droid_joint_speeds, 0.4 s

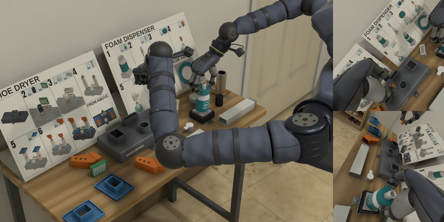R joints 107 49 -117 101 108 -38 -16, 548 -156 132, 0 0 -100, 53 85 0, 40, tips 15 19 124, 24 73 125, 6 73 125, -10 43 56, -22 42 51. L joints 79 33 -60 93 68 -79 20, 609 95 235, 0 0 -100, -83 56 0, 0, tips 15 -37 124, 16 -57 125, 6 -45 63, -10 -43 56, -22 -42 50. Torso joints 653. Camera -151 1249 1128, 43 -70 -57, -85 -52 0

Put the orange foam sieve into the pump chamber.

[-0.01, 0.01, 0.06, 0.38, -1.47, -0.24, 2.28, 0.74, 0.000, 0.000, 0.000, 0.000, 0.000, 0.000, 0.000, 0.000, 0.000, 0.000, 0.000, 0.000, 0.000, 0.000, 0.000, 0.00, 0.00, 0.00, 0.00, 0.00, 0.00, 0.00, 1.00, 0.000, 0.000, 0.000, 0.000, 0.000, 0.000, 0.000, 0.000, 0.000, 0.000, 0.000, 0.000, 0.000, 0.000, 0.000, -0.001]
